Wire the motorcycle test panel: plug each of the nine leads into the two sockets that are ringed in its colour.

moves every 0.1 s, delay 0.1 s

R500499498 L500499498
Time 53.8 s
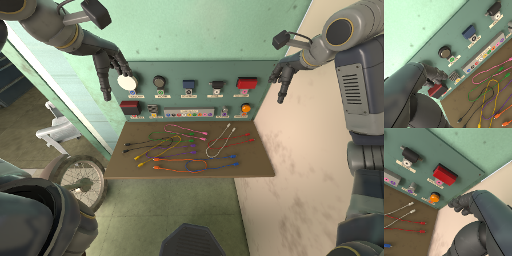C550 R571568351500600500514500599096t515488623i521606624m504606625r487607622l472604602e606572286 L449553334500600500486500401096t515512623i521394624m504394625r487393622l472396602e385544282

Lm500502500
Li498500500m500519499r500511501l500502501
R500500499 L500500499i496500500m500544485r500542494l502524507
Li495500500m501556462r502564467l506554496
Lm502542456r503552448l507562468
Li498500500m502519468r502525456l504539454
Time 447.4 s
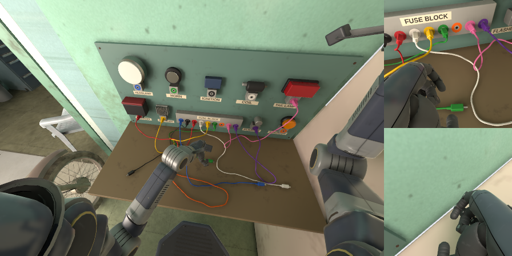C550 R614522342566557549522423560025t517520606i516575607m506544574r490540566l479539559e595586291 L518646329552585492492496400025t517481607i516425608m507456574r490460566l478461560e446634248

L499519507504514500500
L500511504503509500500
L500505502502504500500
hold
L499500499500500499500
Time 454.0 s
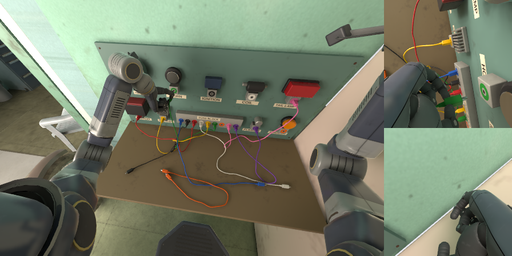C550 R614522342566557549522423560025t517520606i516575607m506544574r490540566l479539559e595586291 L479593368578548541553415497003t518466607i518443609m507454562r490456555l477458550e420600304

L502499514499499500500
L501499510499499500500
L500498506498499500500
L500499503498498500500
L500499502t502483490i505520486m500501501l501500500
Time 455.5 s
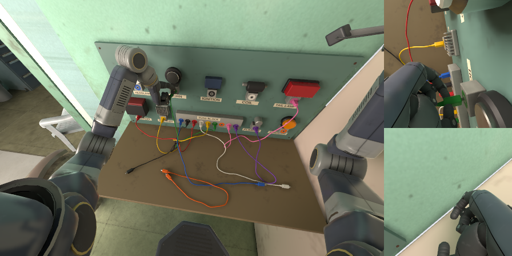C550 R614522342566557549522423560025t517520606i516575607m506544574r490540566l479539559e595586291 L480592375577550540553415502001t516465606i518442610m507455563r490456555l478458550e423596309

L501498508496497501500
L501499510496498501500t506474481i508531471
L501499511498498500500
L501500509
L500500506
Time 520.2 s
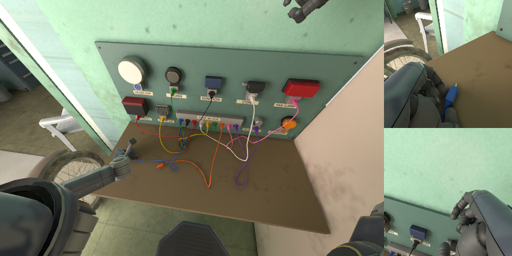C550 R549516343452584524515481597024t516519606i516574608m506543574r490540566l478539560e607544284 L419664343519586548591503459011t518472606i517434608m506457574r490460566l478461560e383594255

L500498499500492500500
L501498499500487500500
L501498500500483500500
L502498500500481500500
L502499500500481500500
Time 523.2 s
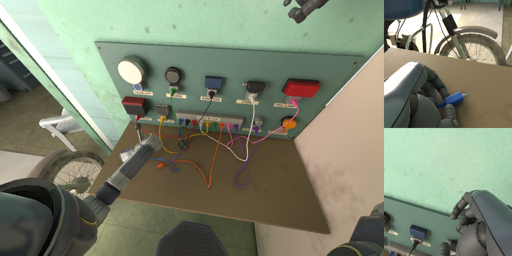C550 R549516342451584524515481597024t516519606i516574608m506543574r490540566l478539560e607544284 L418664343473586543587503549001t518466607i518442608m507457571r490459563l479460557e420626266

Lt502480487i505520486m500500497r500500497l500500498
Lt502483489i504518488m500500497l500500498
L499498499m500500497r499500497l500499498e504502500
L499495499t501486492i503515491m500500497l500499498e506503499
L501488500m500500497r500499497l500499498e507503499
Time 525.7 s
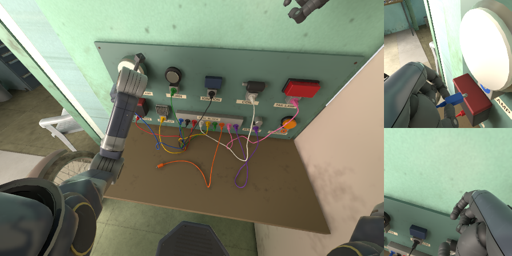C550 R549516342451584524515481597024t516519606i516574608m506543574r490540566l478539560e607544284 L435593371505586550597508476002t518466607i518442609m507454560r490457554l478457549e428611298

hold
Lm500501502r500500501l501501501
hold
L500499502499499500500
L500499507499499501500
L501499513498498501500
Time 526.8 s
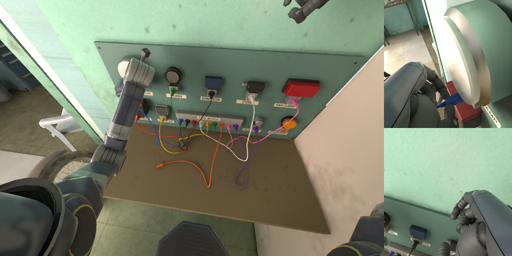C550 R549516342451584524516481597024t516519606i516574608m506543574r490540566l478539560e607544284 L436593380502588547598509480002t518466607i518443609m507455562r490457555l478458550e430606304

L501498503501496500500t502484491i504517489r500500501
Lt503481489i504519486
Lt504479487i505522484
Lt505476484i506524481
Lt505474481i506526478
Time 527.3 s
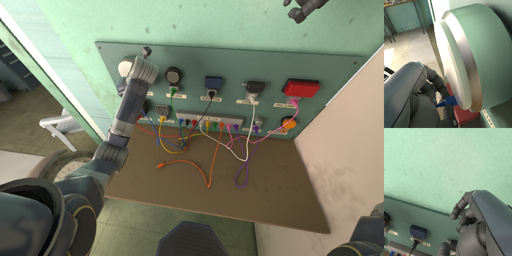C550 R549516342452584524515481597024t516519606i516574608m506543574r490540566l478539560e607544284 L436593381499588548599509486002t517466606i519442609m507455562r490457556l478458550e432605306

Lt505471479i507528475
L501500501500498500500
L501500502501495500500i507528475
L501499504501493500500t506472479
L502499506501491500500
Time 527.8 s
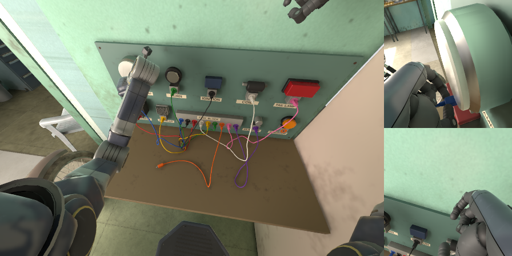C550 R549516342452584524515481597024t516519606i516574608m506543574r490540566l478539560e607544284 L436593381497587548599509490002t516465606i518442609m507455562r490457556l478458550e433604306

L503499508501491500500
L503499510501494500500
L502500510
L501500509
hold
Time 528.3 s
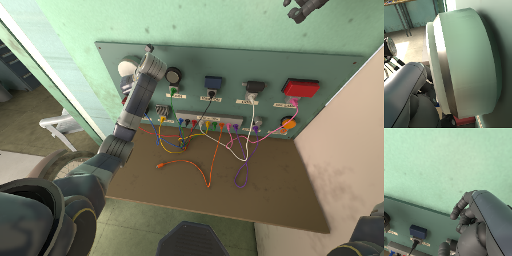C550 R549516343451584524516481597024t516519606i516574608m506543574r490540566l478539560e607544284 L436593385491587548600509502001t515464606i518441609m507455562r490457556l478458550e436601310

L500499502
L499499500
L499499497
L499500496
hold
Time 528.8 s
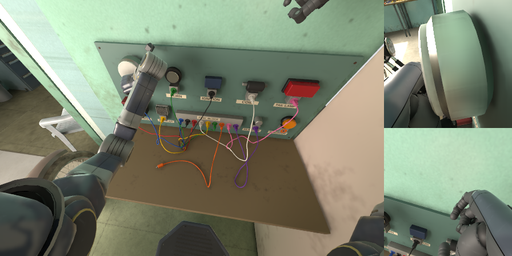C550 R549516342451584524515481597024t516519606i516574608m506543574r490540566l478539560e607544284 L437593385492587549600509501001t516465606i518442609m507455562r490457556l478458550e436601310

Lt506476483i507526478r499500499
Lt505479487i506523482m500499498r499499498l500499499
Lt504483490i504520486
Lt504484491i505519487m500500499
Lt504481488i505521484m500501501l500500501
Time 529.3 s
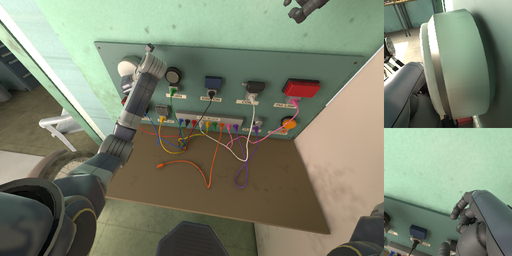C550 R548516342451584524515481597024t516519606i516574608m506543574r490540566l478539560e607544284 L436593385491587549600509501002t518465606i518442609m507454561r489456555l478457549e436601309

R498502497 Lt502489495i502511493m500500501
R496506495500499500500 Lt500499500i500499500m500499500l501500500
R492514491500498500500 Lt500501500i500498500l500500499
R487523487500498500500 Lt500503500i500497500
R482531484499497499500 L499499497t500504501i499496500
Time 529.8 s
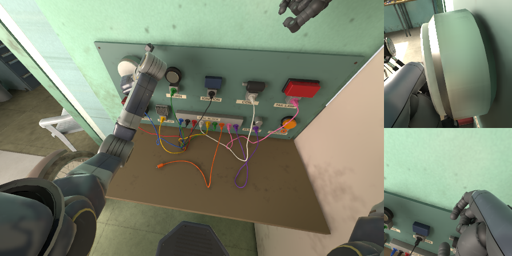C550 R546521340451584523514481597024t516519606i516574608m506543574r490540566l478539560e608547284 L436593385491587549600509501005t518467607i518441609m507454561r489456554l477457549e436601309

R479537481499496499500 L499498496t500508499i499492499m500502503r500502502l501500501
R477540479499496500500e503528499 L498497493t499513500i498485499m500501505r500502506l501502505e505503499
R477541479499496500500e502527498 L497495489t499510500i499488499m500503508r501503508l502504506e515510496
R477541480499496500500e500528499 L497491483t499506500m500500506r500501505l501502504e524514494
R477541481499496500500e498528499 L496487477500502500500m500500506r501502504l501502503e529515492
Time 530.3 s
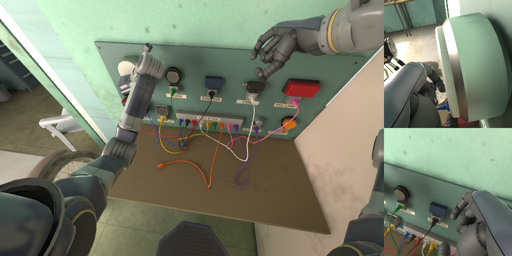C550 R535542330450585519507482598024t516519606i516574608m506543574r490540566l478539560e609560284 L436591381492587549600509501024t517480607i516426608m507456568r490459561l478460554e439603308

R477541481499496500500 L492485472500505500500m500500505r500501503l501501503e524513491
R476542481499496500500 L488483469500509499500r500501503e514511491
R475542482498496500500 L481484470500513499500m500501503r500500502e506509492
R475542483499496500500 L474487472500518498500r500500502l500500501e499508493
R475542485499496500500 L467490474500522498500l500500501e488506494
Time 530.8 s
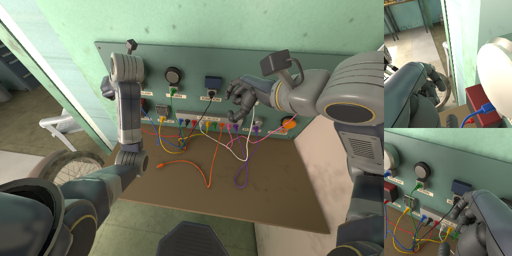C550 R522565320449585513500485599024t516519606i516574608m506543574r490540566l478539560e607576283 L429583367502587549599507484025t517481606i517425608m507457574r490460565l479462558e448610304

R475542486499496500500 L463493476500523498500
R475543487499496499500 L464494479501522499500l500499501
R475543488499496499500 L468495482501520499500
R475543490499496500500e490528491 L475496486501515499500l500499501
R476543492499496500500e490527489 L483497490501510499500
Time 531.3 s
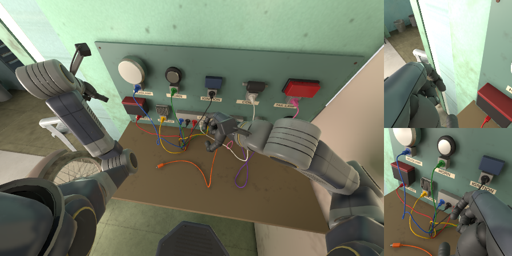C550 R508589313448585508492486599024t516519606i516574608m506543574r490540566l478539560e602592281 L412580355524586545585504448025t517481606i517425608m507457575r490460566l479461559e439611302

R476544494499496500500e489526488 L492498494500506500500
R475544496499496500500e489525488 L498499497
R475544498499496500500e488522489
R475544500499496500500e488519490
R475543503499496500500e487516493
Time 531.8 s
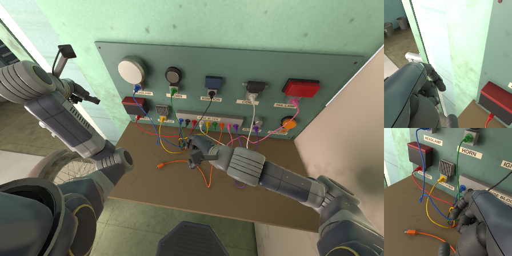C550 R494613311448585502485489598024t516519606i516574608m506543574r490540566l478539560e596606275 L409579353527586544581504441025t517481606i517425608m507457575r490460566l479461559e435610302

R474543506499496500500e486514496
R474542509499497500500e484512500
R475542511498497500500e483509503
R475541513497497500500e481507506
R475541516497498499500e479505509
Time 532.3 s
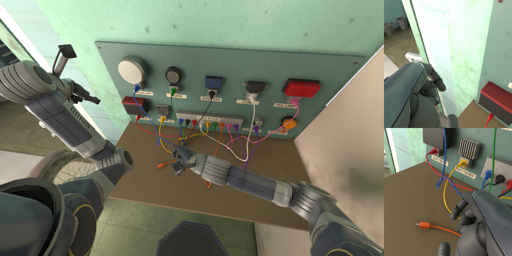C550 R480637316449586495477492597024t516519606i516574608m506543574r490540566l478539560e588613274 L409579353527586544581504442025t517481606i517425608m507457575r490460566l479461559e435610302

R477538516498498499500e479503511
R480532516498498500500e481501511
R485524513e484500510
R490515509499500500500e488499507
R495508506e493499504 L501499498
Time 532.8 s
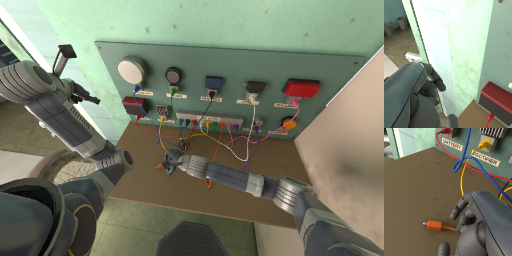C550 R469655323450586489473497596024t516519606i516574608m506543574r490540566l478539560e578614279 L409579353527586544581504442025t517481606i517425608m507457575r490460566l479461559e435610302

hold
hold
hold
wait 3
R502499499
hold
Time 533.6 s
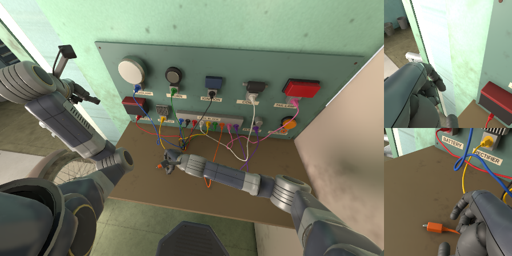C550 R468657324450586489474497596024t516519606i516574608m506543574r490540566l478539560e576614280 L409580353527586544581504442025t517481606i517425608m507457575r490460566l479461559e435610302

hold
hold
R497502501t501504500i501495500
R492506503
R489509505500500501500i501495500
R489512505i500495500 L501499499
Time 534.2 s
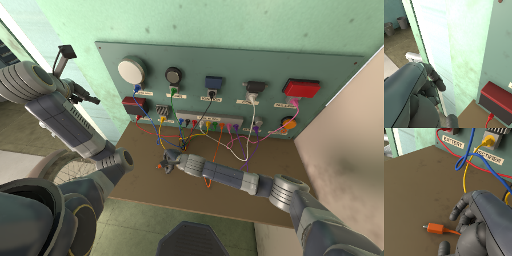C550 R466658325450586489474497596020t516522606i517571608m506543574r490540566l478539560e574615280 L409580353527586544581504442025t517481606i517425608m507457575r490460566l479461559e435610302

R493512502t500502500i500495500
R497510499t500503500i500495500
R499507498t501503500i501495500
R500505499t501504500i501495500
Rt501504500i501495500
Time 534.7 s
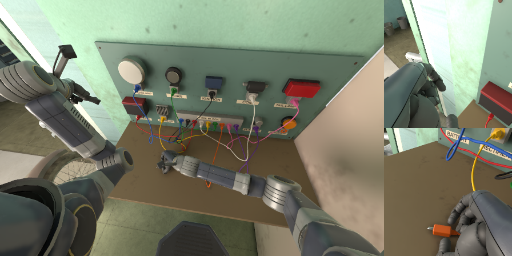C550 R462664326450586489474497596013t517526606i518564608m506543574r490540566l478539560e570616280 L409580353527586544581504442025t517481606i517425608m507457575r490460566l479461559e435610302

Rt500504500i500495500
Rt499504500i500495500
Rt499504500i500495500
R501500499t499504501i500497500
Rt500505498i501494497
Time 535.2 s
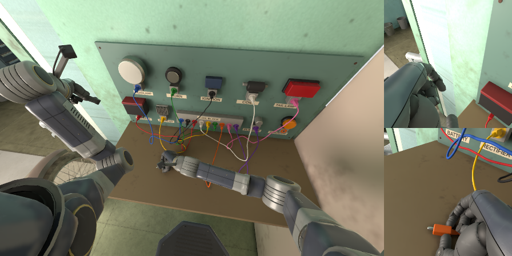C550 R462664327450586489474497596004t518531606i518557608m507543574r490540566l478539560e570616280 L409580353527586544581504442025t517481606i517425608m507457575r490460566l479461559e435610302

Rt502518491i504483489m500500498r500500498l500500498
Rt503527482i506474479m500500497r500500497l501500497
Rt503527481i506474478m500500497
Rt503530478i507472475m500500497r500500497l501501497
Rm500500497r500500497
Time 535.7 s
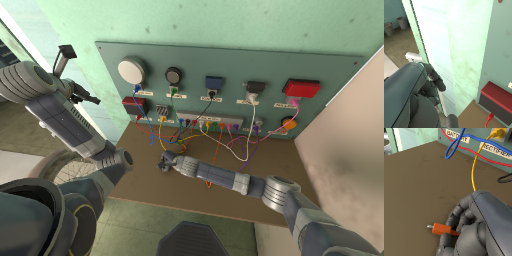C550 R462664327450586489474497596002t519533607i519556609m507543571r490540563l479539557e570616280 L409580353527586544581504442025t517481606i517425608m507457575r490460566l479461559e435610302

Rm500500497l500500498
Rt503529477m500500497r500500497l500500498
hold
R501499499m500500497r500501497l500501498
R501496498
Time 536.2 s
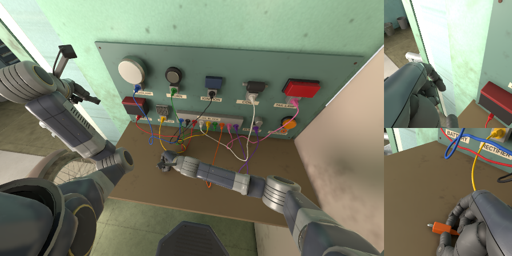C550 R462664327450586489474497596001t519534607i519557609m507544567r490540559l479540554e570616280 L409580353527586544581504442025t517481606i517425608m507457575r490460566l479461559e435610302

R503490495499501500500t502527479i507472476m500500497r500501498l500501498
R507485491499502500500t501523483i506475480m500500497r500501498l500501498e507500498 L501498498
R514479486499505500500t500520486i505478484r500501497e512504491
R522475483498509501500t499516490i504482488m500501498l500501498e515508483
R531472481496514501500t499515490r499501499e517511475
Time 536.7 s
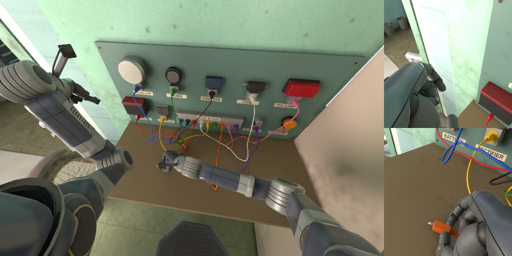C550 R466658323449586490478498597001t520534607i518557609m507544562r490541556l478542551e573617278 L409579353527586543581504442025t517481606i517425608m507457575r490460566l479461559e435610302

R537471479495517500500t500518488i505480486m500502500r499502500e516512471
R541471479494519500500t500522485i505477483e514511470
R543472480494520500500t501524482i506476480l500500501e512509472
R545473482494520500500t501527480i506474478m500500501e510507474
R546474484494519500500t502529477i507472475e509506477
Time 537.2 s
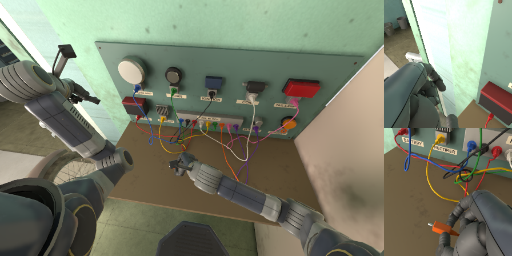C550 R485643314446584499509507599002t520534607i519557609m507546562r490543555l478542550e581623263 L409579353527586544581504442025t517481606i517425608m507457575r490460566l479461559e435610302

R547476486494519501500e510503480
R548477488494519501500e511501481
R550479491494518502500i507471474e512499480
R551481493494517503500e514498479
R552483496494516504500e514497478
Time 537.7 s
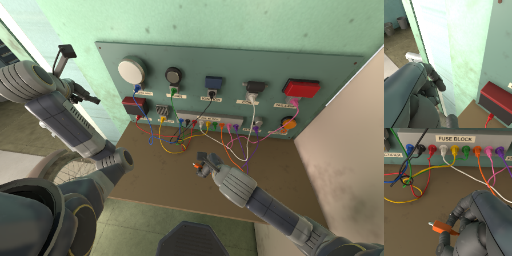C550 R511630308446583510543517589002t520534607i518557609m507545563r490543555l478542551e587625250 L409579353527586544581504442025t517481606i517425608m507457575r490460566l479461559e435610302

R552485499495516504500e513497477
R553488502495516504500e510497477
R553490504495516504500e507498479
R553492506495516504500t501527479i507472476e505498483
R553494508495516504500t500524482i506475480m500500499l500500499e505497488
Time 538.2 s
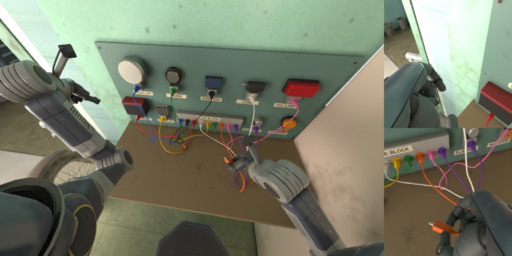C550 R539622309443580519565530570002t521534607i519557609m507545563r490543555l478542551e593623238 L409579353527586544581504442025t517481606i517425608m507457575r490460566l479461559e435610302

R552497511495516504500t499520486i505478484m500501497r500501498e506496492
R551500513495516505500t498516489i504482487e507495496
R551503514496517505500t498514491i504483489m500500499r500500499e508496498
R550506515496517505500m500499501r500500501e507496500
R549509517496518505500e506496502
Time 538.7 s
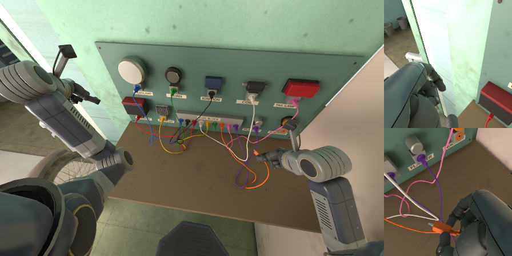C550 R567621316443577529579542544003t520534607i518557609m507546560r490544554l477542550e596621233 L409579354527586544581504442025t517481606i517425608m507457575r490460566l479461559e435610302

R547512519497519506500e505496504
R545516520498519507500t499516490i504482488m500500501l501500501e504497505
R544518521498519507500t500519487i505480485e504497508
R543520522498520507500t500522485i505477482m500500501r500499500e505496511
R541521522498520507500t501524483i506475480
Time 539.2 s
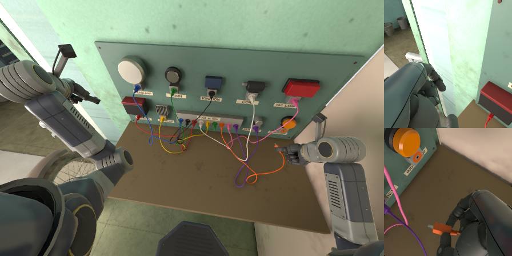C550 R592628327446572543583554513002t518533607i518557609m507545562r490544555l478542550e599619235 L409579353527586544581504442025t517481606i517425608m507457575r490460566l479461559e435610302

R538520523498518506500t502527480i507473477
R533519524498515505500t503529477i507471473
R525515523498512504500
R517511521499508502500
R509506516500504501500
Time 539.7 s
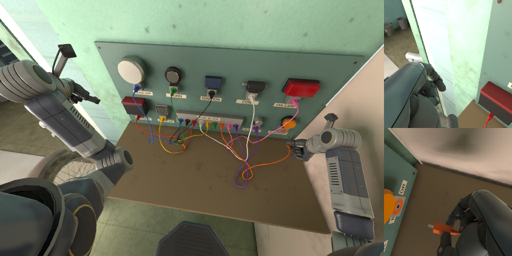C550 R612639341453568556576564485002t518534607i519557609m507545562r490543555l478542550e602616244 L409579353527586544581504442025t517481606i517425608m507457575r490460566l479461559e435610302

R504502510
R501500504t502527479i507471474
Rt501523483i506474479m500500499r500501499l500500499
R499499499500501499500t501519487i505477483m500501498r500501498
Rt500515490i504481487e502497500
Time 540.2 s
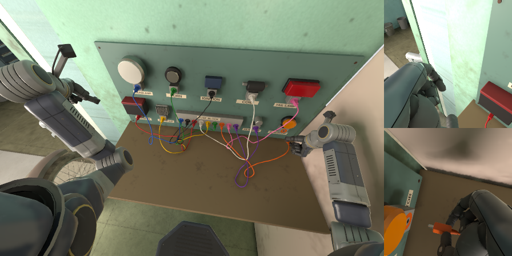C550 R615641346454568557574565483002t518535607i518557609m507545562r490543555l478542550e603614248 L409579353527586544581504442025t517481606i517425608m507457575r490460566l479461559e435610302

Rt500513491i504483488
Rm500499501r500500501l501500501
R500500500
R501499505
R501498510
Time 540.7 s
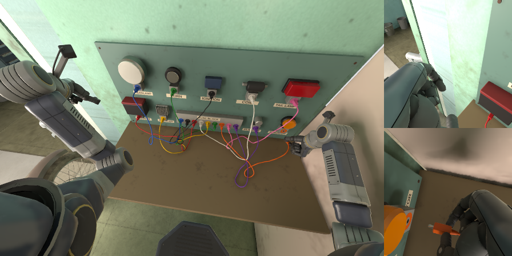C550 R615641347455568558575564482002t518534607i518557609m507545561r490544555l478542550e604613248 L409579353527586544581504442025t517481606i517425608m507457575r490460566l479461559e435610302

R502498514
R502499517
R502499514
R501499509
R501498506499501500500
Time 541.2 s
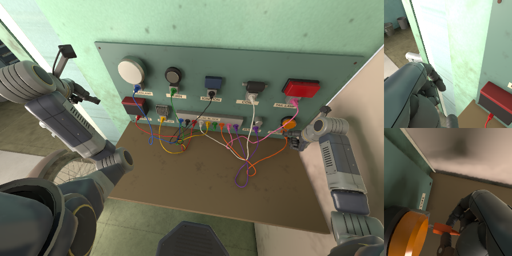C550 R616641354455568557575564482002t518534607i518557609m507545562r490544555l478542550e605610255 L409579353527586544581504442025t517481606i517425608m507457575r490460566l479461559e435610302

R500498504498502501500
Rt502517490i505480486m500500501
Rt503520488i505478483
Rt503523485i506476480
Rt504525483i506474478 L500500499
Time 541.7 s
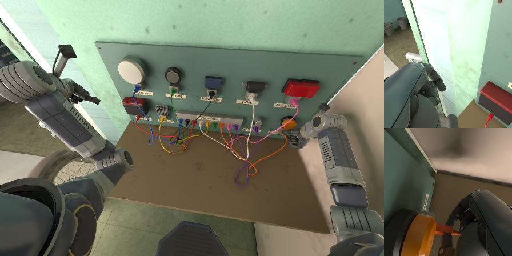C550 R616641356455569557574565479002t516534607i518557609m507545562r490544555l478542550e605608258 L409579353527586544581504442025t517481606i517425608m507457575r490460566l479461559e435610302

Rt505528480i507472475
Rt505527480
R500499500500501499500t504526482i506473477
R500499502499502500500t504522486i505476481m500500499
R500498504498503500500t503517489i504479484m500501498r500500499l500500499
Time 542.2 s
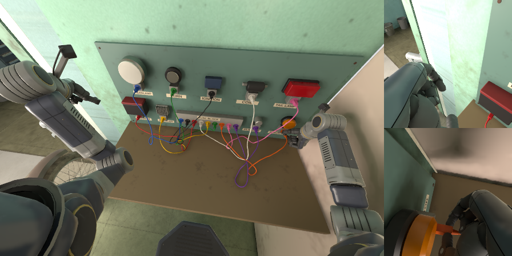C550 R616641356456569557574564479002t516534607i519557609m507545562r490544555l478542550e605608258 L409579353527586544581504442025t517481606i517425608m507457575r490460566l479461559e435610302

R501498508497504500500t504518489m500500499
R501499511497503500500t505521486i505477481l500499500
R501499510t506523484i505475479m500500501r500500501
R501499508t507526482i506473476m500500501
R501499505t507528479i507471473
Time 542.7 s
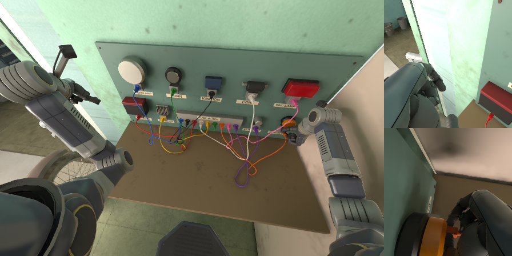C550 R617640360459572556573563473002t515534606i519557609m507545561r490544555l478542550e606605263 L409579354527586544581504442025t517481606i517425608m507457575r490460566l479461559e435610302

Rt508528479
R501499500
R500499498
hold
R500499498
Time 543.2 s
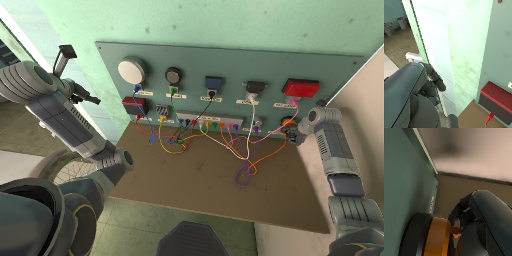C550 R617640360459571557573563473001t514535606i519558609m507545562r490544556l478541550e605605263 L409580354527586544581504442025t517481606i517425608m507457575r490460566l479461559e435610302

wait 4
R500499498
hold
R500500497
hold
hold
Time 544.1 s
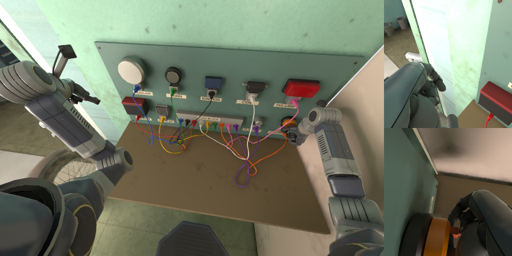C550 R617640360459572556573563473001t515535607i519558609m507545562r490544556l478541550e605605262 L409579353527586544581504442025t517481606i517425608m507457575r490460566l479461559e435610302

R500499498500501501500
hold
Rt508528479l501500501
R501499499
hold
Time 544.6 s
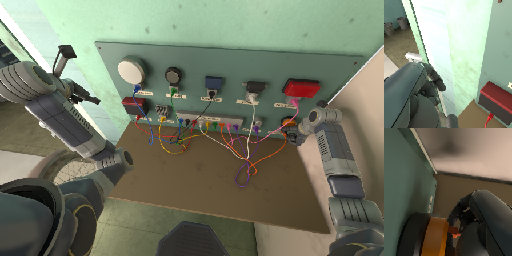C550 R616640359459571557572564473002t516535607i519557609m507545562r490544556l478541550e605606262 L409579353527586544581504442025t517481606i517425608m507457575r490460566l479461559e435610302

hold
hold
hold
hold
hold
R500499499
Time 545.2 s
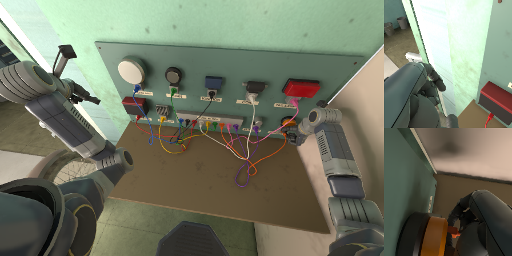C550 R616640359459571557572564473002t517534607i519557609m507545562r490544556l478541551e605606262 L409579353527586544581504442025t517481606i517425608m507457575r490460566l479461559e435610302

hold
R500500499500500500500
hold
R500499499
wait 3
Rt506523486i505476481
Rt502508496i501490495
Rt500499500i500501500
